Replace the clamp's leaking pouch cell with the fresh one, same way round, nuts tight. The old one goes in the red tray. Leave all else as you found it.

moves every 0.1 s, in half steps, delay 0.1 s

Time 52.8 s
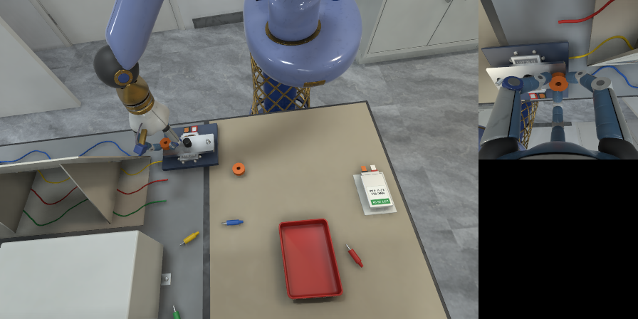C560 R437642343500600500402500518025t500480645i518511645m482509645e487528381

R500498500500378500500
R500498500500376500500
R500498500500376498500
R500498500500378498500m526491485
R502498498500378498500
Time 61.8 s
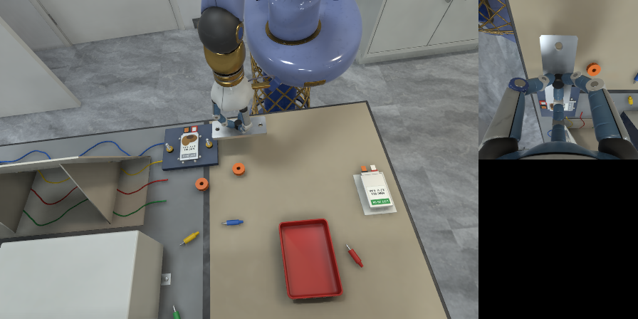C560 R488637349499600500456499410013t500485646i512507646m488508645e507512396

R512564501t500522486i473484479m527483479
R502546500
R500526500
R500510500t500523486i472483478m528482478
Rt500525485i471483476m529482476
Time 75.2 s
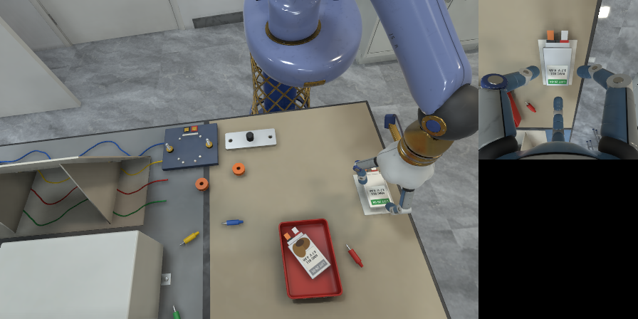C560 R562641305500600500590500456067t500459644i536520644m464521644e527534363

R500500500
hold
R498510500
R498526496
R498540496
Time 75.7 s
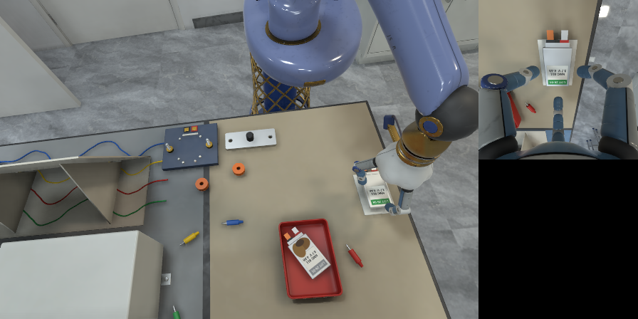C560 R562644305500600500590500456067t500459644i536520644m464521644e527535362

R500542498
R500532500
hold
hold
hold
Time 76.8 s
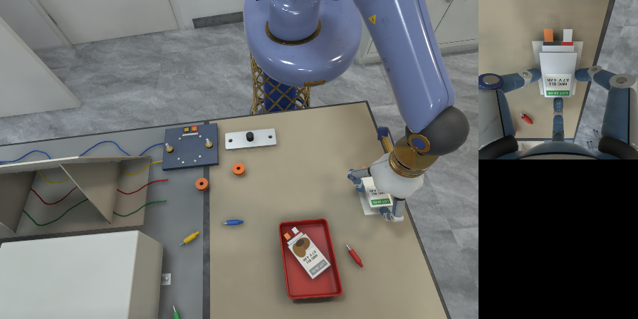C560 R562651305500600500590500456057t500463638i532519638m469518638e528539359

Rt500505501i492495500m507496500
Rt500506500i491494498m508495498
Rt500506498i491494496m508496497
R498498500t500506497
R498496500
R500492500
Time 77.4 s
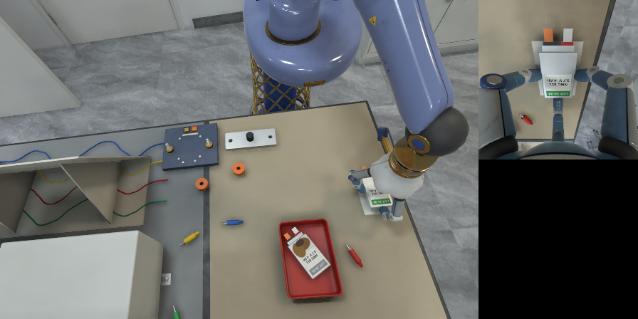C560 R562651305500600500590500456054t500464639i530518639m471517639e528539359

R500486500m507497497
R500480500
R500476500
R500472500
R500472500
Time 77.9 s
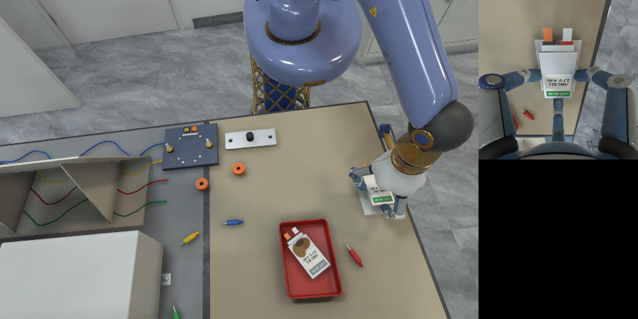C560 R562647305500600500590500456053t500464639i530518639m471517638e527536361

R500482500
hold
Ri493493496m506497498
hold
R500494502
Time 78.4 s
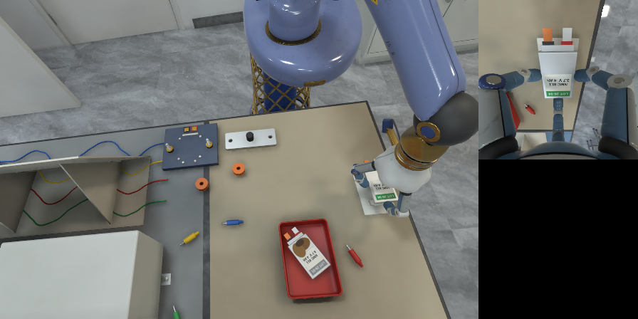C560 R562644305500600500590500456053t500464639i530517638m471517638e527535362

R500476502
R494456502
R465446512
R432450523
R401468533
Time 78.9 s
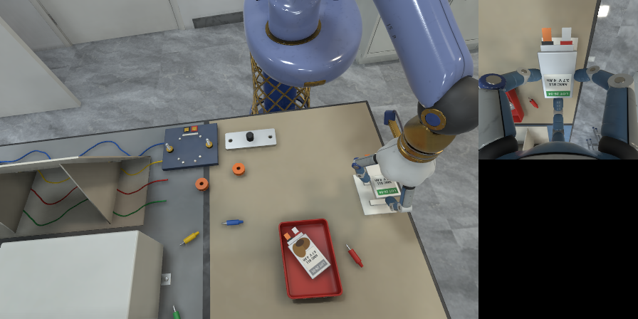C560 R558635306500600499590500456053t500464639i530517638m471517638e523528368

R385488538502502500500
R377498539
R377498539e441478542
R377498541
R377500541
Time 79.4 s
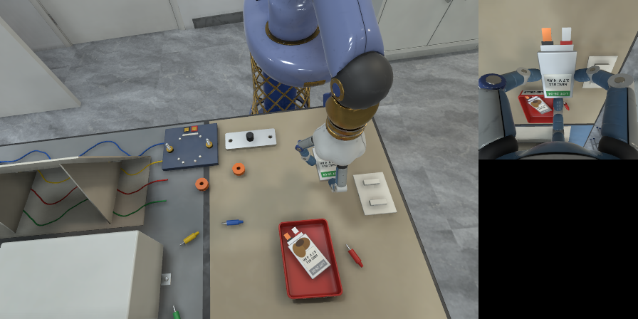C560 R524633317501600500590499455053t500464639i530517638m471517638e508521380

R377500541
R377500541
R377498541
R379498539
R379500539
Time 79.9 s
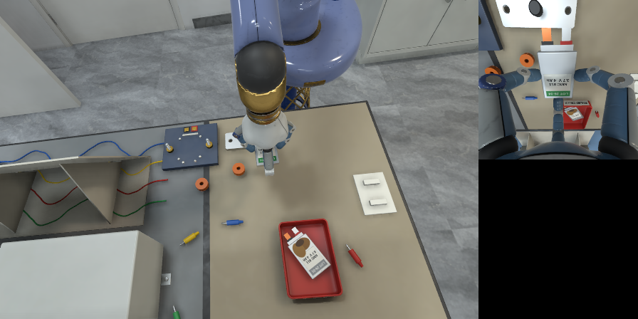C560 R495633326501600500590499456053t500464639i530517638m471517638e496518390

R379500541
R377500541
R379500539500502502500
R383504540
R391510536
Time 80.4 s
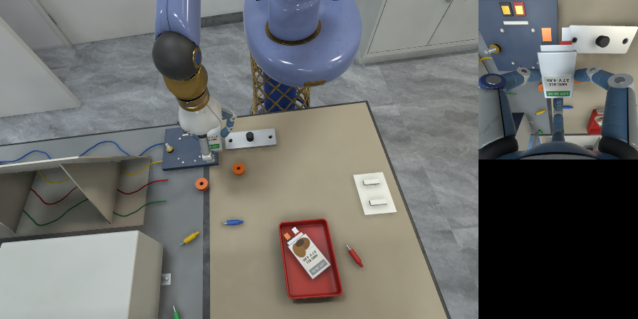C560 R460633338500600500589500455053t500464639i530517638m471517638e485520397

R428528523
R471538510
R496528502
hold
hold
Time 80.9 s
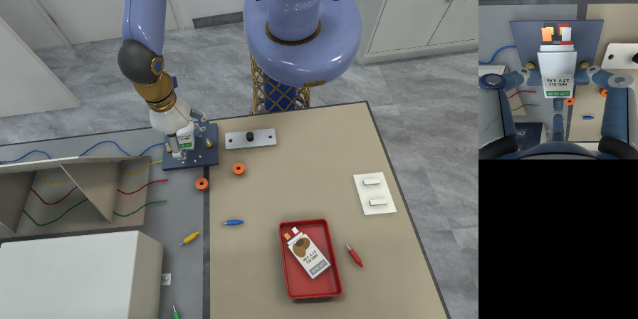C560 R451639341500600500589500455053t500464639i530517638m471517638e479525397

Rt500507498m505497498
hold
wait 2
R500500498
hold
hold
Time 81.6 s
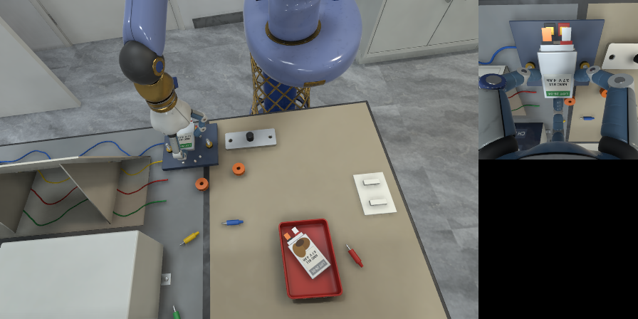C560 R451639341500600500589500455053t500464639i530517638m471516638e479525396

R502498500
hold
R500506500
R498522500500502502500i493493497m504497499
R498534500
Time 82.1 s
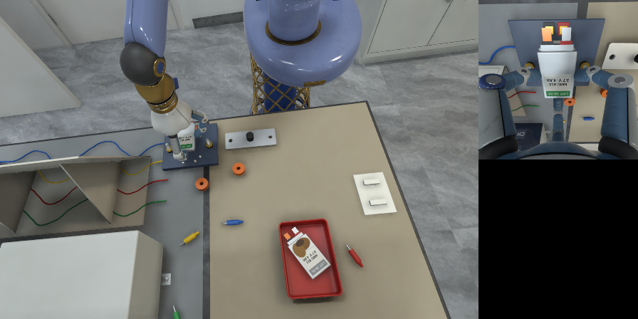C560 R451641341499600500589501454053t500464639i530517638m471516638e478525396

R500540500
R500534500500500502500
R502524500
R502516500
R500512500
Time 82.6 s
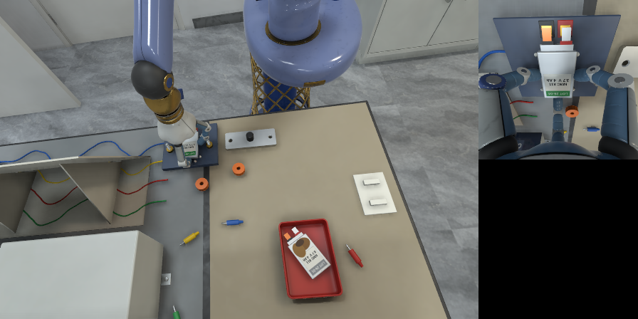C560 R451649340498600500589502454054t500463639i530517638m471516638e476529392

R498510500
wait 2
Rt500505499i495495498m503498499
R502500500t500502500i498498500m501499500
R502498500t500499501i500500501m500500501
R500494500i501500502m499501502
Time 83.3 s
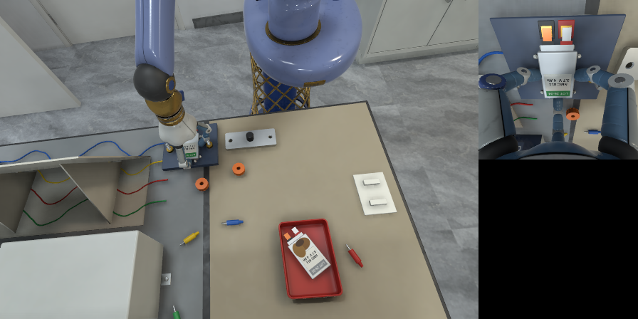C560 R451650340498600500589502454055t500463639i531517638m471517639e476529392

R500492500t500499503i501501503m498501503e493498512
R500486500i502501503m498501503e495496512
R500472500500500498500t500497504i502501504m498501503e505488514
R500456500m498501502
R500448500500500498500i501501501m498501501
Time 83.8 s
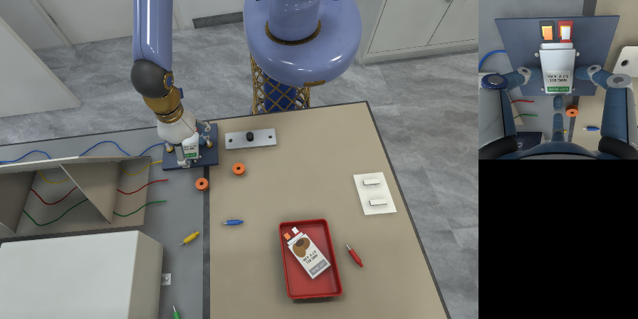C560 R451645340499600500589501454061t500460644i534519643m467518643e477527395

R500452500500500496500t500499500i501501500m498502501
R500470500m498502500
Ri501501500
hold
Rm499500500
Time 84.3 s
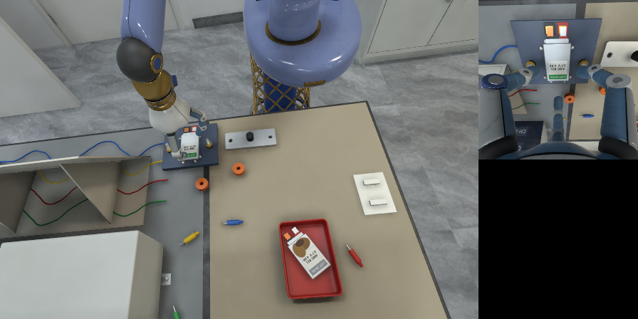C560 R451637340500600500589500454066t500459644i535520644m465521643e479524397

hold
Rt500494502i505503503m494503503
Rt500481505i517510505m483510505
Rt500469504i526515504m474515504
Rt500468500i528516500m472516500
Rt500478498i520512498m480512498
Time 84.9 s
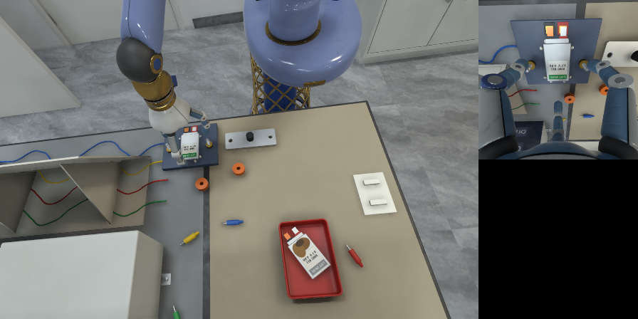C560 R451638340500600500589500454133t500424648i564537648m436537648e479524397

Rt500488497
hold
hold
R506480502500528500500t500506500i498499500m502498500
R522464506500558500500t500514500i493496500m507496500
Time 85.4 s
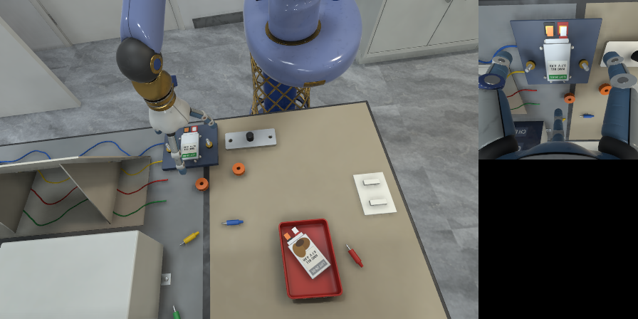C560 R451636341500600500585500448142t500418646i570541647m430541647e480523398

R563470513500582500500t500513500i490494500m510494500
R603488519500598500500t500510500i491494500m510495500
R625496525502606500500t500506500i491495499m509495499
R628500527502608500500t500505500i491495500m509494500
R622510527500608498500t500504500i490495500m510494500
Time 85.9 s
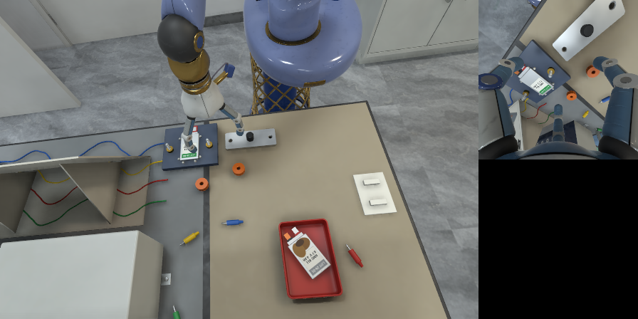C560 R476632346499600500516500401112t500435647i555532647m445532647e500513399

R609524524500604498500t500505500i490494500m510494500
R567538515500580498500t500507500i490494500m510494500
R526546506502550498500t500508500i490494500m510494500
R504532502500524498500t500508500i490494500m510494500
R500512502t500508500i490494500m510494500
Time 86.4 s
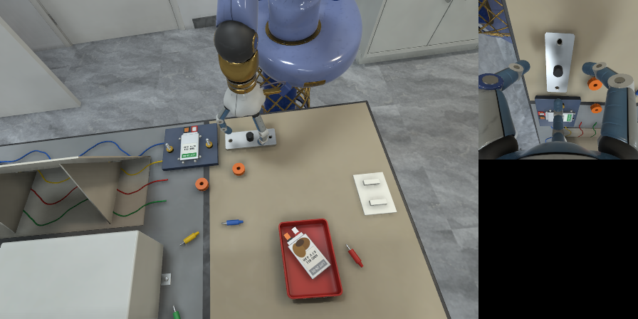C560 R491641349500600500455500411080t500446647i539523647m461522647e507513395

R502500502500500500500t500508500i490494500m511494500
R500500500t500509500i489494500m511494500
Rt500512500i489494500m511494500
Rt500512500i495497500m505497500
Rt500512500i495497500m504497500
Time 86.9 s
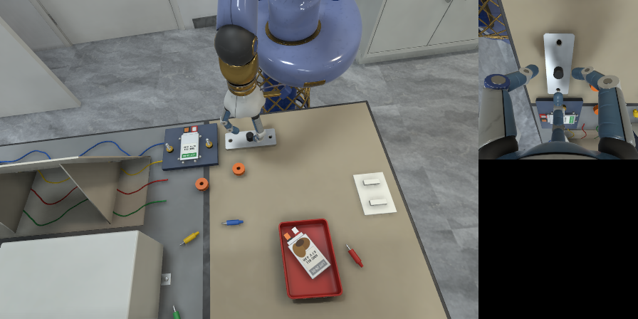C560 R491641349500600500456500410050t500461647i526515647m474515647e506513394

Rt500512500
Rt500507498i488493496m512493496
Rt500501500i499499500m501500500
R500502500t500502499i498499499m502499499
R500516498t500502501i504503502m496503502
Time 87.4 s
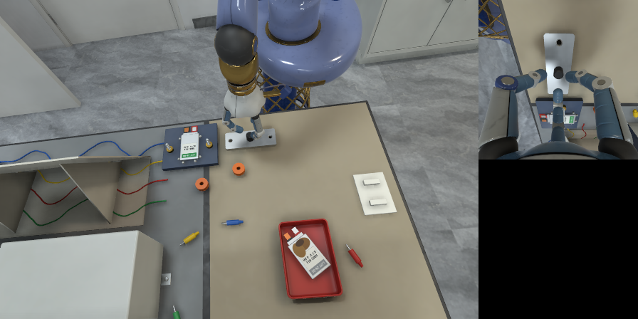C560 R491642349500600500456500410035t500471646i521512646m479512646e506513394

R500528498500502500500i503502501m497502501
R498534500
R498530500500502500500
R500518500500502500500
hold
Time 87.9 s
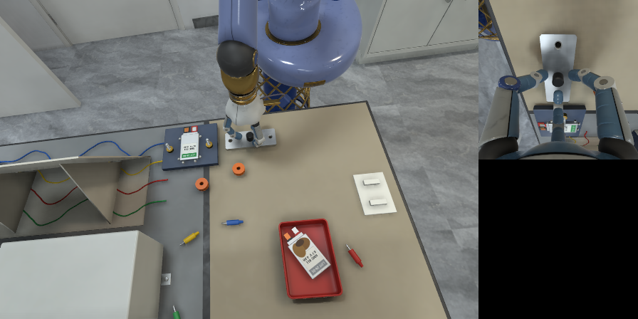C560 R491648349500600500454500411038t500473647i523514647m477514647e504516389

hold
hold
Rt500504500i497498500m503498500
Rt500509500i492495500m508495500
Rt500512500i489494500m511494500
Rt500505498i493496497m507496497
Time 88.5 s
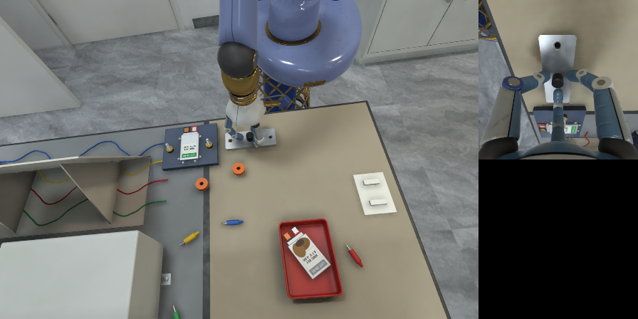C560 R491648349500600500454500411023t500481647i517510647m483510647e504516389

Rt500515493i481489489m519489489
Rt500524486i472484479m528484479
R500492500t500528483i468482474m532481474
R500470500t500527482i469482474m532481473
R494446500i469481474
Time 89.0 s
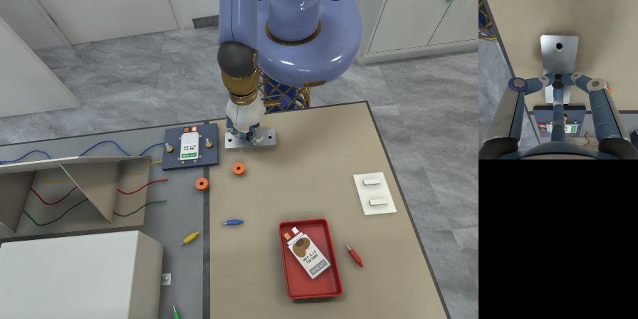C560 R491646349500600500454500411013t500485645i512508644m487508644e505515390

R472428496
R442426492
R405454487
R379486483500498500500e442520492
R367504482
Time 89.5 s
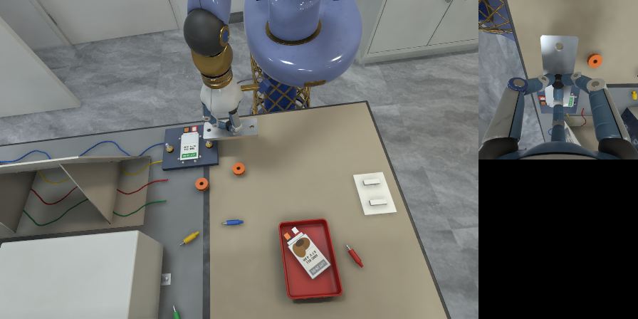C560 R473633346500600500455500411013t500486645i512508644m487508644e501513397

R371504485
R399504487500498502500
R432502491
R466500496
hold
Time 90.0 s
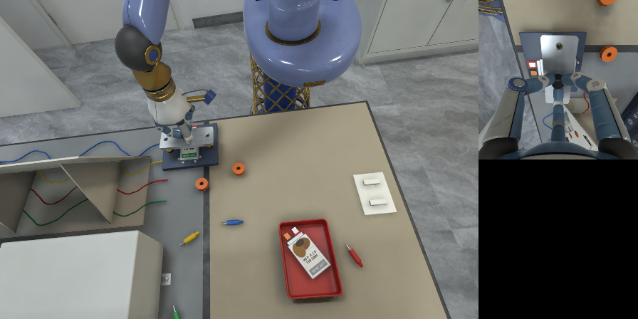C560 R450634344500600500456500410013t500486645i512508644m487508644e489520393

hold
R502500500
R500508498502496500500
R500516498504494500500
R500518498
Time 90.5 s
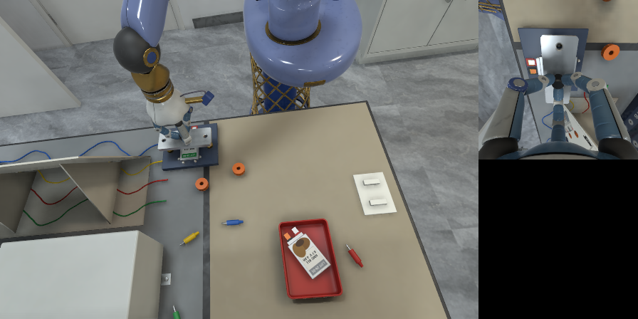C560 R450637343500600502458502409013t500486645i512508644m487508644e488521392

R500516500
R500518502
R500524500
R500522500
R500516500
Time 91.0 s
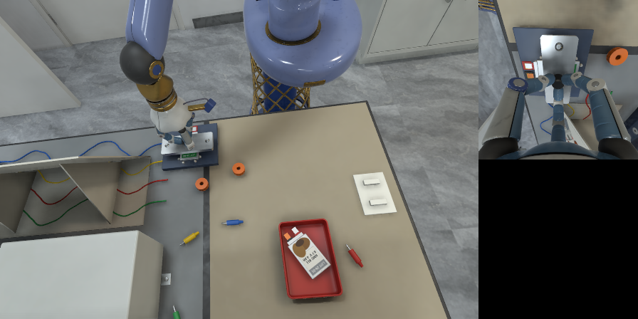C560 R450642343500600502458502409013t500486645i512507644m487508644e486524389

R500508500
Ri470481475m532480473
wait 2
R500502500500498500500t500514493i483489490m518488489
Rt500501500i499500500m501500500
Rt500499500i501500500m499500500
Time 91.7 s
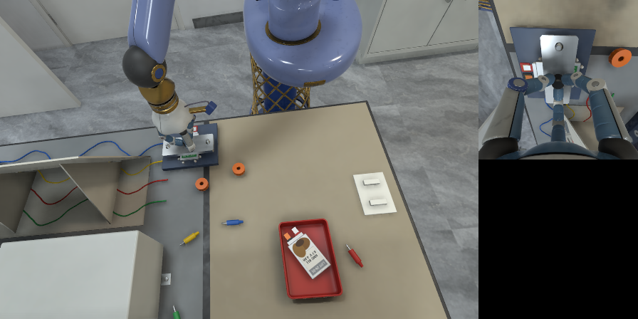C560 R450642343500600502459502409013t500485645i512508645m487508645e486524389

R500502500500498500500t500499500i501501500m499501500
R500500500t500499499i501501499m499501499
R500494500500492500500t500498499i502501499m499501499
R500476500498472500500t500490500i509505500m492505500
R502458494498446498500t500486501i512506501m489506501
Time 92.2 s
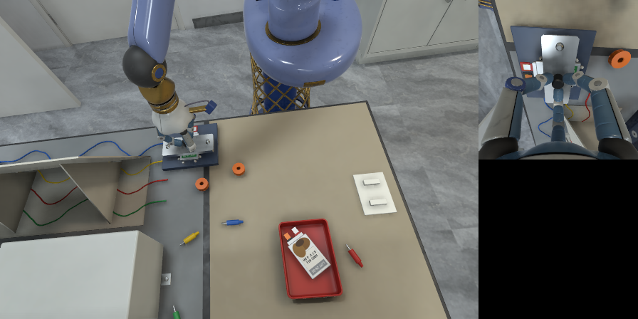C560 R450642343500600502464501407020t500481645i515509644m484509645e486523391

R510452473498420498500t500490501i510505502m490505502
R518460445498402498500t500495501
R530478416498394500500
R537496398500392500500i501501501
R535522402500394500500
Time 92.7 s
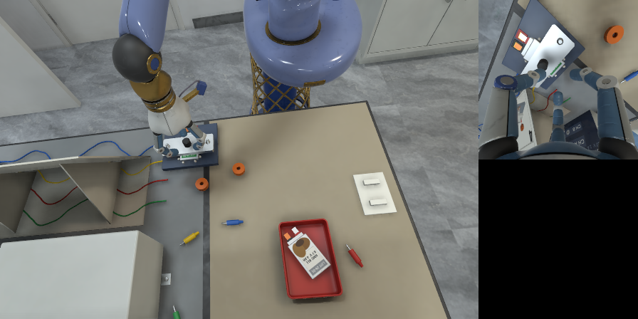C560 R456633327500600500550500414045t500469646i526515646m474515646e484525389

R528544422500404500500
R517554455498430500500i501500500
R507550482498458500500
R500530500498482500500e482518497
R500510502
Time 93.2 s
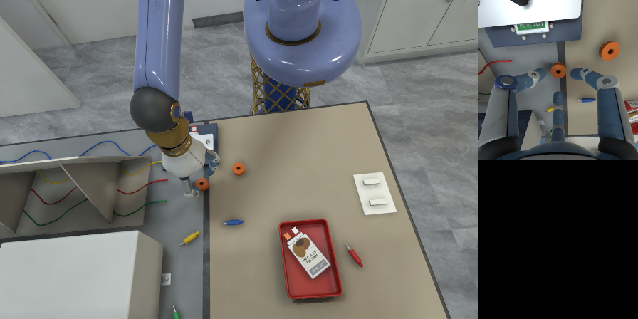C560 R460643316500600500588500453045t500469646i527515647m474515646e478536381

hold
R500500500
R500504500
R500514502
R502526502
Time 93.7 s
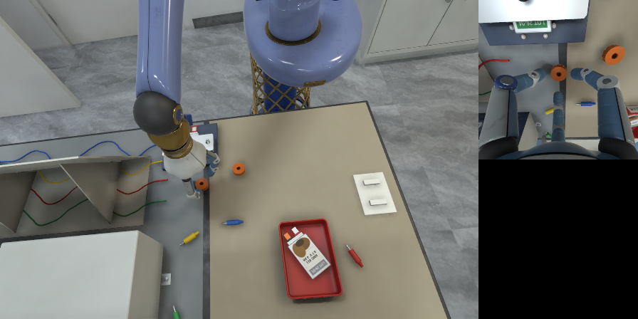C560 R460645317500600500588500453045t500469646i527515647m474515646e478536381

R502534500
R502532500
R502520502
hold
hold
